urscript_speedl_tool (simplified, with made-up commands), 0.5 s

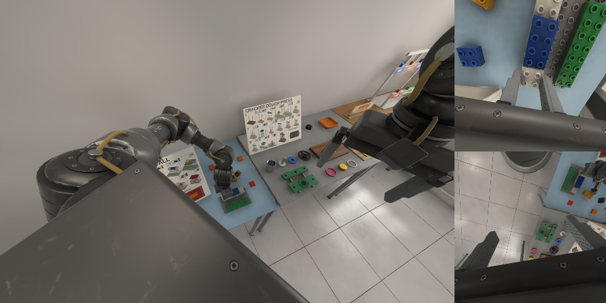R 247 256 151, 0 100 0, -78 0 62, 110. L -16 756 339, 0 100 0, 37 0 -93, 30. Base. Camera 807, 0 77 64, 100 0 0

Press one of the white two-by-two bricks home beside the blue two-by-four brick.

right: speedl(in_tool([0.000, 0.000, 0.000, 0.00, 0.00, 0.00]), a=5)
right: rq_move(0)
left: speedl(in_tool([0.001, 0.000, 0.013, 0.00, 0.00, 0.00]), a=5)
left: rq_move(217)
set_base([0.000, 0.000, 0.000])
